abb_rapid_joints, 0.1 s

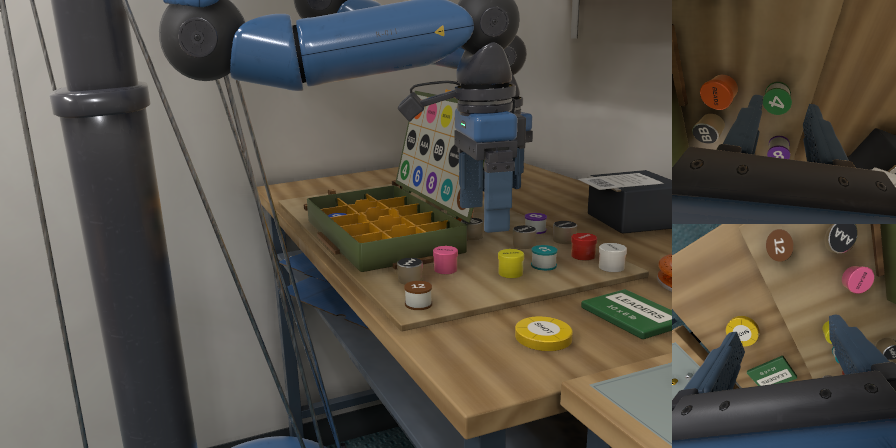R joints 15 -18 114 0 -96 -2, 315 -280 136, 0 0 -100, 22 97 0, 94. L joints -24 25 52 0 -77 -66, 526 21 73, 0 0 -100, 100 1 0, 46. Torso joints 837. Base. Camera -80 -958 376, 27 91 -31, 95 -31 -6
T_ROB_R: MoveAbsJ [15.1,-17.8,113.8,-0.2,-96.1,-2.2], vmax, fine, tool0;
T_ROB_R: g_MoveTo 94.0;
T_ROB_L: MoveAbsJ [-23.5,24.9,51.5,0.1,-76.6,-65.8], vmax, fine, tool0;
T_ROB_L: g_MoveTo 46.3;
Set_torso [836.6];
Set_base [0.0,0.0,0.0];

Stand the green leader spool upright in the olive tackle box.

T_ROB_L: MoveAbsJ [-24.1,25.5,48.7,0.0,-74.4,-65.2], vmax, fine, tool0;
Set_base [0.0,0.1,0.0];
